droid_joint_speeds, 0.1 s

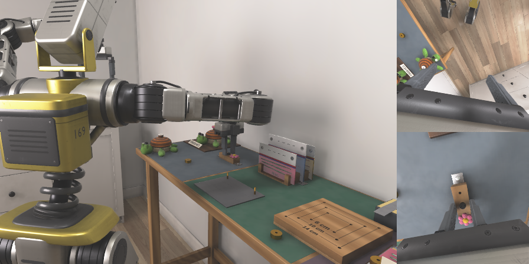R joints 77 67 -79 90 -95 89 -20, 454 -396 35, 0 0 -100, 67 -74 0, 29. L joints 136 29 -103 92 -50 99 -118, 389 108 317, 0 0 -100, 0 100 0, 110. Torso joints 365. Base. Camera -662 -463 383, 96 16 -23, 17 -99 0

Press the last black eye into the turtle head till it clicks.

[0.00, 0.00, 0.00, 0.00, 0.00, 0.00, 0.00, 0.94, 0.00, 0.00, 0.00, 0.00, 0.00, 0.00, 0.00, 0.00, 0.000, 0.000, 0.000, 0.00]
